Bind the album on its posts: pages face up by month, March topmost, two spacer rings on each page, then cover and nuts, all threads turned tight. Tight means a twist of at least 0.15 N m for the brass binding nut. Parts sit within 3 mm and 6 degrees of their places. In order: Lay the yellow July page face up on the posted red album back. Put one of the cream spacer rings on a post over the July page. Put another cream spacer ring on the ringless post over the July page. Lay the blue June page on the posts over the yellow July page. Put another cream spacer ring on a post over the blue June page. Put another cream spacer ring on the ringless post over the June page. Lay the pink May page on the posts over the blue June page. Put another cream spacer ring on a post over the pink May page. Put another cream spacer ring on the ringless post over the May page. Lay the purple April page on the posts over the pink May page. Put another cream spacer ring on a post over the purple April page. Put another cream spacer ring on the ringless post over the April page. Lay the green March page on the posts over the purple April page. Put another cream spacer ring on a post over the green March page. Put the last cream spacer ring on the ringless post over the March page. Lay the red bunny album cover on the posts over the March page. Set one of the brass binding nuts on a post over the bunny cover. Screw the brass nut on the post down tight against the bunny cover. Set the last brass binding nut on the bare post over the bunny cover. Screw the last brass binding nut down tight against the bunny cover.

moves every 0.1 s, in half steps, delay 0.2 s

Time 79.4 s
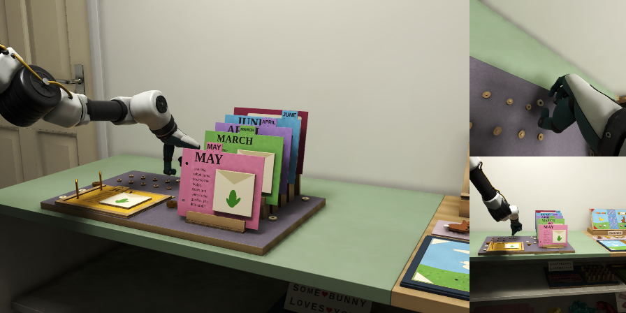C513 R463594586500600500566500575016t518525607i517568607m506543574r490540566l479539560e398529506

R498516503
hold
hold
hold
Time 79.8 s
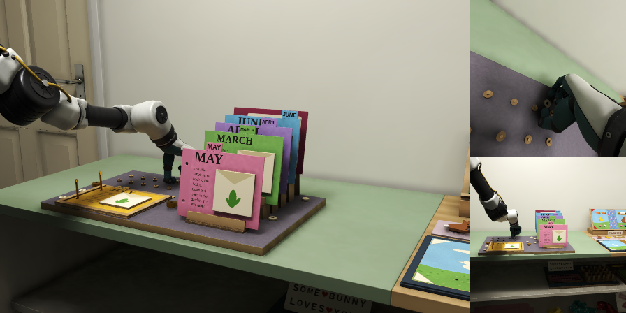C513 R463599587500600500566500575016t518525607i517568607m506543574r490540566l479539560e396530510

Rt500505500i500495501
hold
hold
R497498498t500503500i501494500
Ri501494500
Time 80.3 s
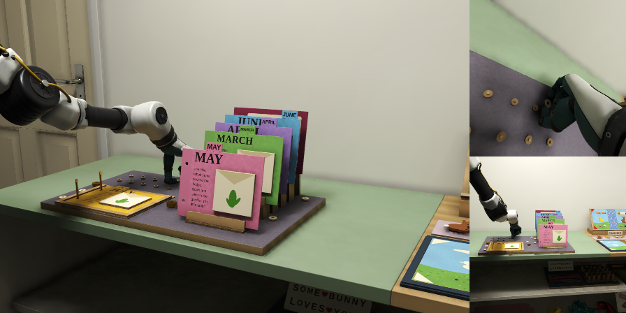C513 R463599587500600500566500575010t518529607i517564608m506543574r490540566l479539560e396530510

Rt500497500i501494500
Ri501494500
Rt500501499i500498499m500500499r500500499l500500499
Rt500504499i500498498m500500497r500500497l500500498
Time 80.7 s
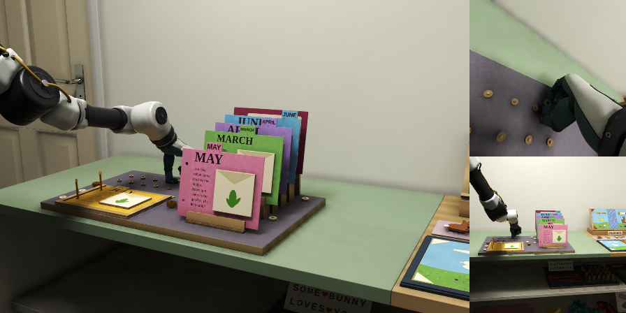C513 R463599587500600500566500575007t518529607i518559609m506543574r490540566l479539560e396530510

Rl500500497
Rm500500497r500500497
Rm500500497r500500497l501501498
Rl501501498
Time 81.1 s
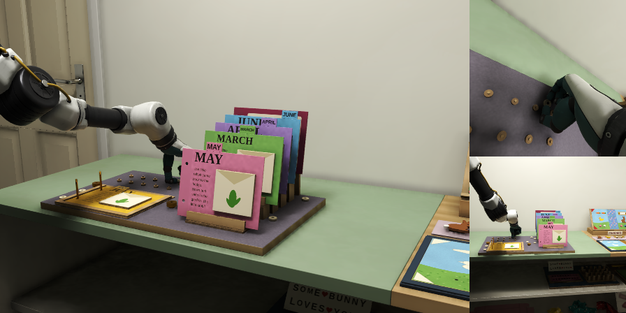C513 R463599587500600500566500575005t518531606i518559608m506543572r490540564l478539557e396530510

Rr500501498
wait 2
R497494500
R497488500
R498474499
R492460497
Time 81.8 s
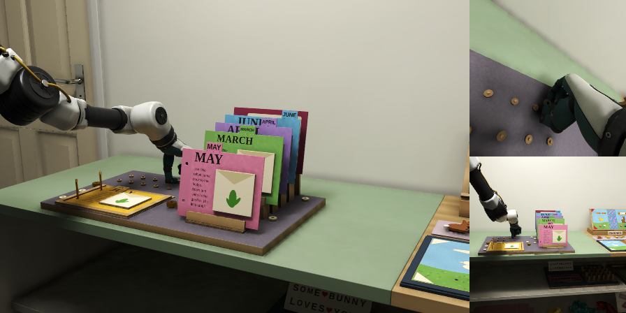C513 R463599587500600500566500575005t518531606i518559608m506543569r490541561l479540555e396530509

R467452484
R436456469
R407462454
R389468445
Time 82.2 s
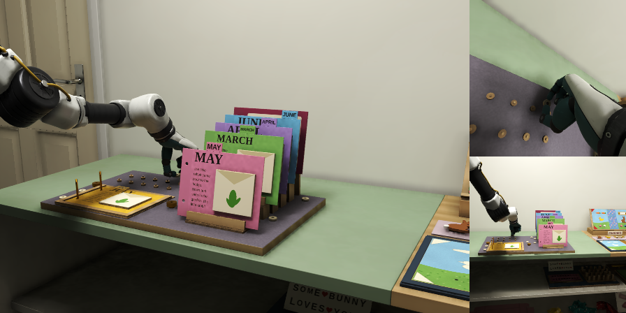C513 R459592586500600500566500575005t518531607i518559608m506543569r490541561l479540555e397531500

R383472443
R383474443
R392476450
R403480456
